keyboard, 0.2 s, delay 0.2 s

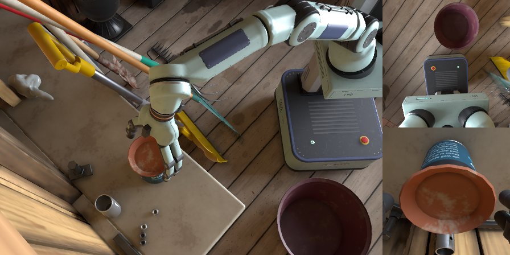R -117 920 303, -24 94 -24, 70 0 -71, 138, tips 0 -81 177, 15 79 179, -15 79 179. L 732 707 265, 0 100 0, -100 0 -4, 152, tips 0 92 177, 15 -91 178, -15 -91 178. Camera 1990, -1 93 38, 100 1 0

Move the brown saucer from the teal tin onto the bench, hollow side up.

R> thumb 0 2 0 index 0 -1 0 middle 0 -1 0
